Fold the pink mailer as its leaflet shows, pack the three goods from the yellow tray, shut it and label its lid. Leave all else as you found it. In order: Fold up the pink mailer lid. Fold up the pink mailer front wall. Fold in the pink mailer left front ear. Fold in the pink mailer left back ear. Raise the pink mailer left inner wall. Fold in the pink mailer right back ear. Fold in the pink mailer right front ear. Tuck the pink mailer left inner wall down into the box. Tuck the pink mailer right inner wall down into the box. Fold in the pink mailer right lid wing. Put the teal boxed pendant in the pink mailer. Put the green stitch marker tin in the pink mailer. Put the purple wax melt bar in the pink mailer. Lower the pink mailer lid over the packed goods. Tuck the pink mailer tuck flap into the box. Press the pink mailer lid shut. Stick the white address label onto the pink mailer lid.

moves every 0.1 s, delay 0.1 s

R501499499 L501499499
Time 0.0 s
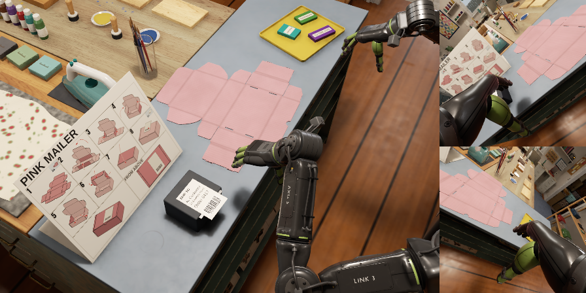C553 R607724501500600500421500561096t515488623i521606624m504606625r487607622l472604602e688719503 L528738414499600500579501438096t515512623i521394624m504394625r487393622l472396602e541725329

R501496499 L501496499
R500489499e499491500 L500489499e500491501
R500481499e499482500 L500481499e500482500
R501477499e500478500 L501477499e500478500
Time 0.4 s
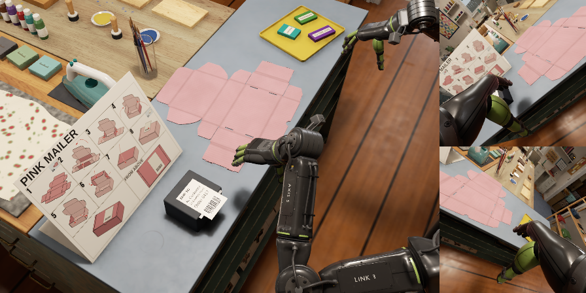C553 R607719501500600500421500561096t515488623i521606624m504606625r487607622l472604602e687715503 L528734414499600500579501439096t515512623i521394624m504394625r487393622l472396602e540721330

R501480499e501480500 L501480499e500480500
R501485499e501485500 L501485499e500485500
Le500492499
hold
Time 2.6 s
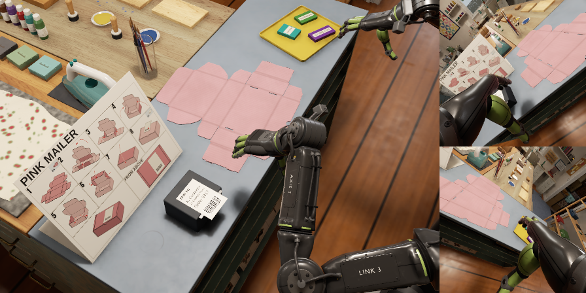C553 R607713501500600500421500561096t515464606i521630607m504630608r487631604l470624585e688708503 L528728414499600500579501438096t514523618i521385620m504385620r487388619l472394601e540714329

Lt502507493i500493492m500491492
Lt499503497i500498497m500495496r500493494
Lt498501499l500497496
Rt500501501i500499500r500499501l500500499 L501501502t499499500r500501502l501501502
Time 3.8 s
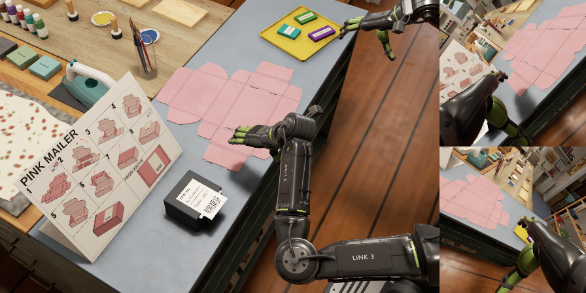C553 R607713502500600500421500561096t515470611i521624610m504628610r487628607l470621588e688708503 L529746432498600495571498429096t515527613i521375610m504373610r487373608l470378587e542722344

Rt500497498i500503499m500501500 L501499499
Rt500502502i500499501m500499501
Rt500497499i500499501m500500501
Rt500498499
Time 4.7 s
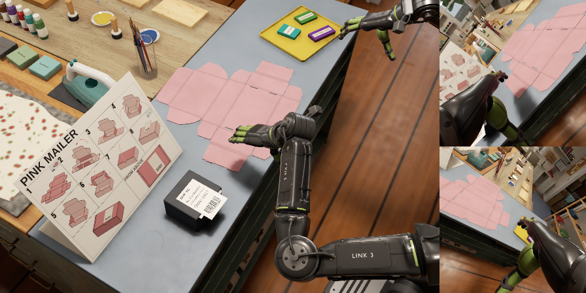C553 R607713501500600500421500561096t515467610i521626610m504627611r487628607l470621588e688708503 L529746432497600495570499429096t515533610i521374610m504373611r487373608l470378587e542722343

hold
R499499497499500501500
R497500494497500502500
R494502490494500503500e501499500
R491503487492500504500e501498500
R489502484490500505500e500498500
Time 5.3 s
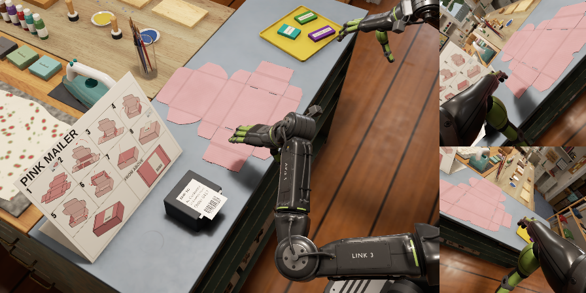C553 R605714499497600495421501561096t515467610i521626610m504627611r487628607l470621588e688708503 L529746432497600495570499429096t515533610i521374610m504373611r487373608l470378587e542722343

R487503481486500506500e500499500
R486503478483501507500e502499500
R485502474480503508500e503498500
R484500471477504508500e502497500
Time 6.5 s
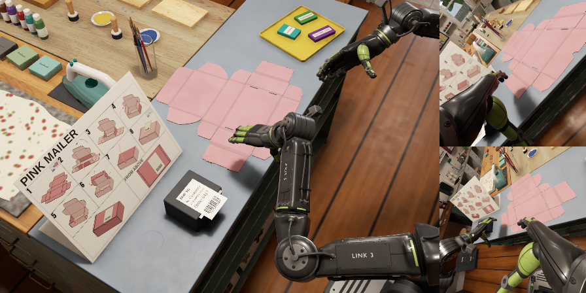C553 R582704465456521413434558548096t515467610i521626610m504627611r487628607l470621588e693705503 L529746432497600495570499429096t515533610i521374610m504373611r487373608l470378587e542722343

R482477512446521496500e506497500
R482478524443523495500e507498500
R485479533441524494500e505499499
R491479537440523494500e507496499
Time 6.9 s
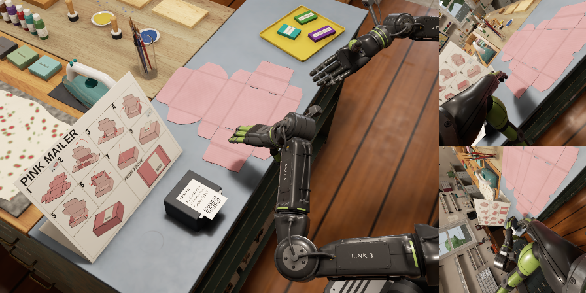C553 R574694471433466434446584511096t515467610i521626610m504627611r487628607l470621588e695704503 L529746432497600495570499429096t515533610i521374610m504373611r487373608l470378587e542722344

R497478536441520496500e507494499
R502477530443516498500
R507475524445513499500
R510478518446510500500
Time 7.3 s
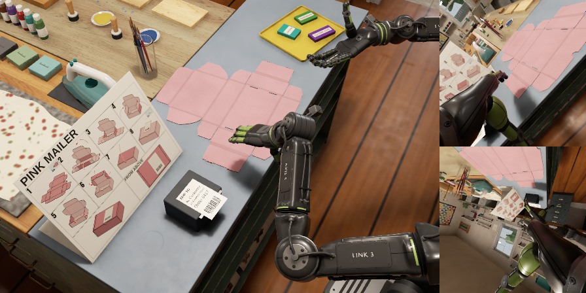C553 R571682491420441511445565447096t515467610i521626610m504627611r487628607l470621588e699700502 L529746433497600495570498429096t515533610i521374610m504373611r487373608l470378587e542721343

R512480515447508502500
R513485513447507503500e508494499 Le499500501
R515490514446507504500e508492499
R517492515444509506500e508491498 Le499498500
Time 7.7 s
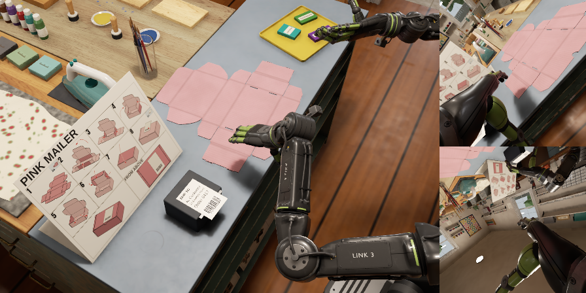C553 R576676499424464555437515423096t515467610i521626610m504627611r487628607l470621588e702697502 L529746432497600495570499429096t515533610i521374610m504373611r487373608l470378587e542721343

R518495518444512506500e506490498
R520501521450516504500e504490498
R521504521459518501500e504491499
R521510519466519498500e500490499
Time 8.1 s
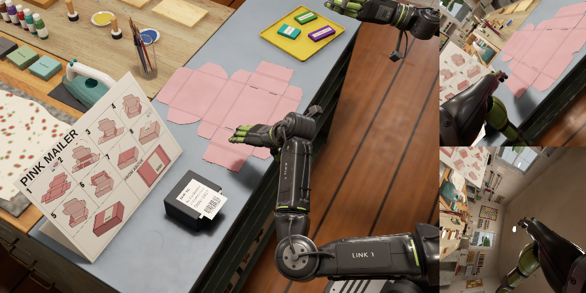C553 R586678510440520578426449456096t515467610i521626610m504627611r487628607l470621588e706692501 L529746432497600495570499429096t515533610i521374610m504373611r487373608l470378587e542721343

R522514515470519496500e499489499
R524517509473517493500
R526518503475516491500
R527519499477516490500
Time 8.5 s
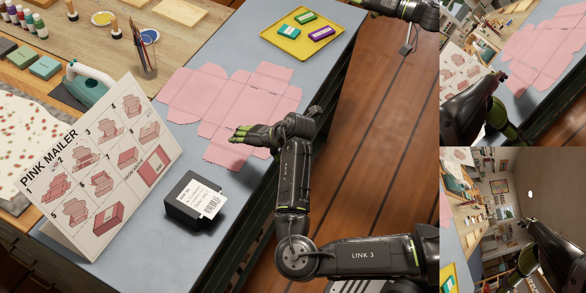C553 R597686516464559572416445502096t515467610i521626610m504627611r487628607l470621588e706689500 L529746432497600495570498429096t515533610i521374610m504373611r487373608l470378587e542721343

R526520496478515491500e499490499
R524520495478514491500
R522518494478514492500
R518516494478514494500
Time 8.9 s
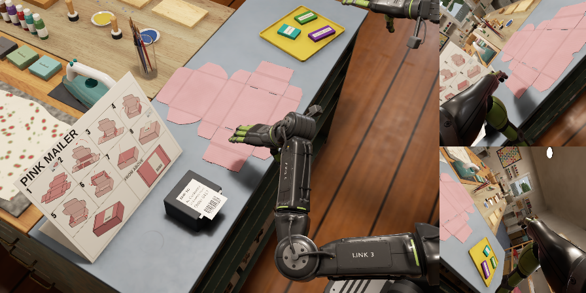C553 R608697514487584553415464537096t515467610i521626610m504627611r487628607l470621588e706686500 L529746433497600495570499429096t515533610i521374610m504373611r487373608l470378587e542721343

R515514494479514496500
R513512495480514496500
R511510495482513497500
R508508495484512498500e496495500
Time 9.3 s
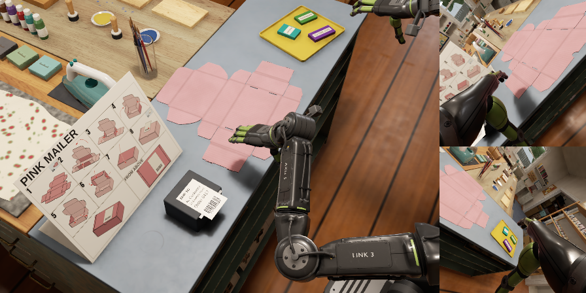C553 R615704511501597524423485563096t515467610i521626610m504627611r487628607l470621588e705685500 L529746433497600495570499429096t515533610i521374610m504373611r487373608l470378587e542721343

R506506496487511498500
R505503496490509499500
R504502496492506499500
R502501497495504499500
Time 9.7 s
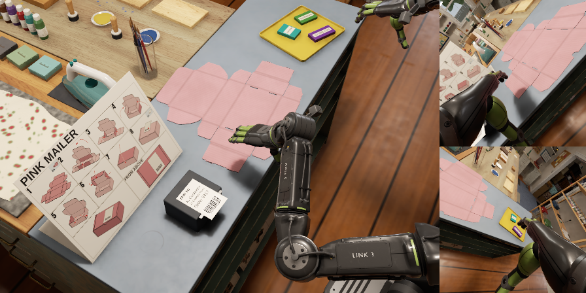C553 R618706509504600507433498574096t515467610i521626610m504627611r487628607l470621588e704684500 L529746432497600495570499429096t515533610i521374610m504373611r487373608l470378587e542721343

hold
hold
hold
B502498502
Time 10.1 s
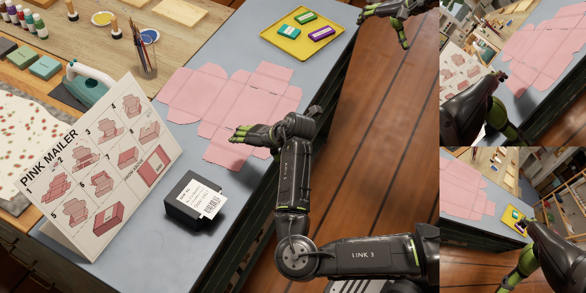C553 R618707508505600502435502576096t515467610i521626610m504627611r487628607l470621588e703684500 L529746433497600495570499429096t515533610i521374610m504373611r487373608l470378587e542721343

B506491508
B512482516
B520472524
B526464531
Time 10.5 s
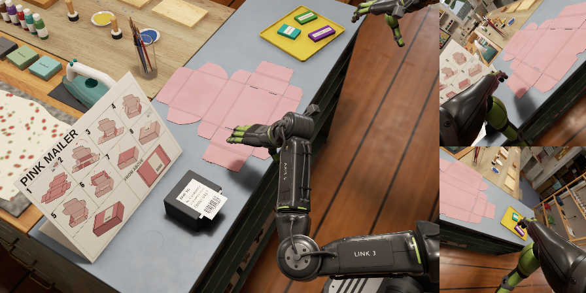C553 R612706513505600503432501573096t515467610i521626610m504627611r487628607l470621588e698684511 L527746434497600496573499432096t515533610i521374610m504373611r487373608l470378587e544721347

B531457537
B535453541
B537450544
B538448546
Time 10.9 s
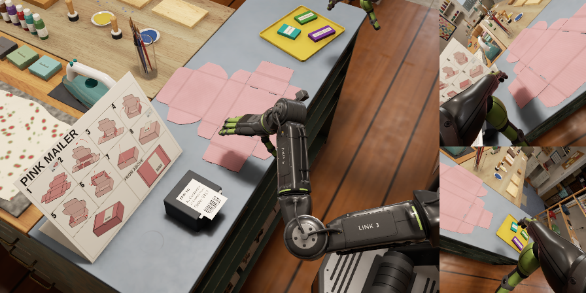C553 R596707533505600503424502565096t515467610i521626610m504627611r487628607l470621588e681684539 L521746444498600495581499442096t515533610i521374610m504373611r487373608l470378587e548721358

R501498498 B539448546
B537451544
B534454541
B530459536
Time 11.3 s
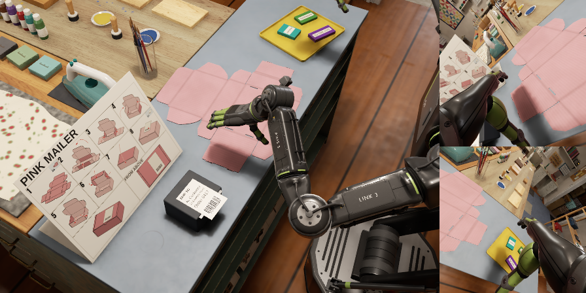C553 R578707549505600503416502555096t515467610i521626610m504627611r487628607l470621588e664684562 L514746452499600494588498452096t515533610i521374610m504373611r487373608l470378587e551721367

B524466530
B518475523
B512484515
B505493506
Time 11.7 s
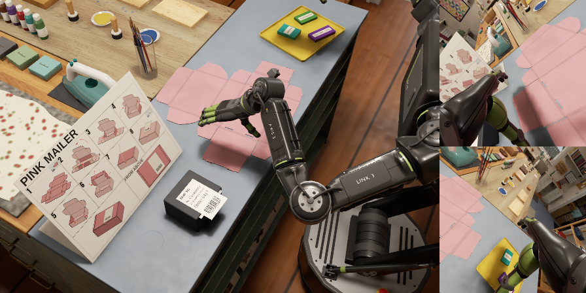C553 R563707559504600504412502547096t515467610i521626610m504627611r487628607l470621588e645683582 L508746456499600494592498460096t515533610i521374610m504373611r487373608l470378587e553721376

hold
hold
hold
hold
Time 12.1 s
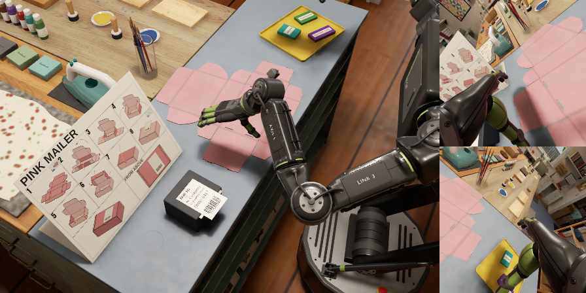C553 R563706558504600504412501547096t515467610i521626610m504627611r487628607l470621588e645684582 L508746455499600495592499460096t515533610i521374610m504373611r487373608l470378587e553721377

hold
hold
hold
hold
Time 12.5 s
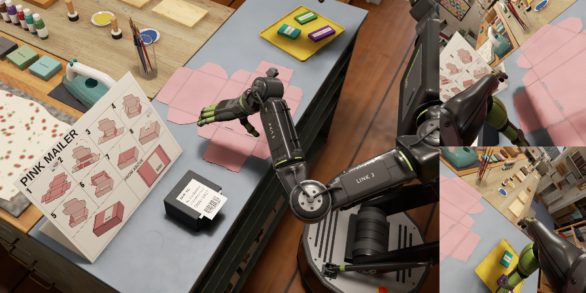C553 R563707559504600504412502547096t515467610i521626610m504627611r487628607l470621588e645684582 L508746456499600494592498460096t515533610i521374610m504373611r487373608l470378587e553721377

hold
R495520491 L500514497
R489542483 L500529495
R487550479 L500534494500499500500
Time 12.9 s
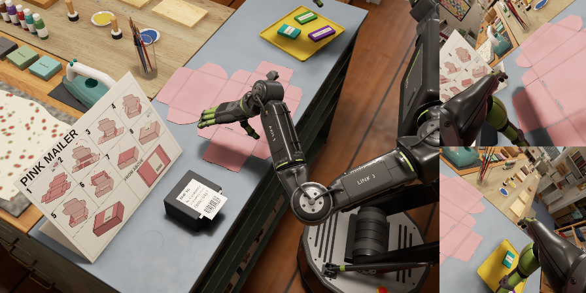C553 R561713556504600504412502547096t515467610i521626610m504627611r487628607l470621588e644685582 L508751455499600494592498460096t515533610i521374610m504373611r487373608l470378587e553722377

R487548479 L500528495
R488548479500499501500e482513497 L500518497
R489549479e482512497 L501509498
R489549480e479513495 L501503499
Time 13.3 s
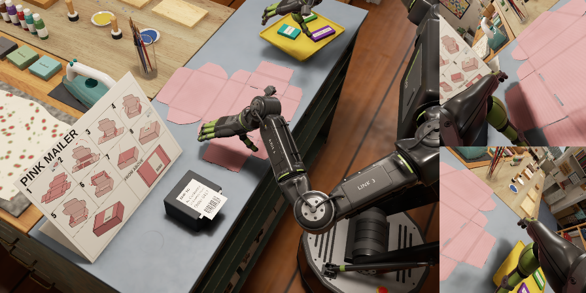C553 R554738547504600504412502547096t515467610i521626610m504627611r487628607l470621588e635692581 L508762454499600494592499461096t515533610i521374610m504373611r487373608l470378587e556728374

R488548480 L501501499
R489544482
R491537484
R494525489
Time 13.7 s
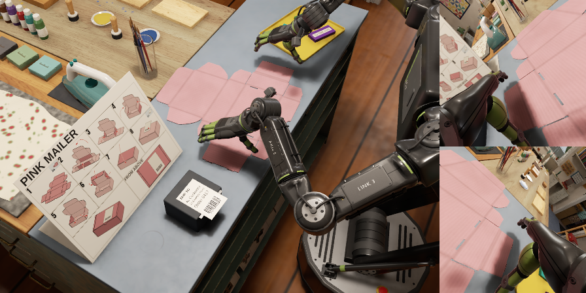C553 R549756540504600504412502547096t515467610i521626610m504627611r487628607l470621588e627697579 L507762453499600494592499461096t515533610i521374610m504373611r487373608l470378587e556728374

R497513494
R500505497
hold
hold
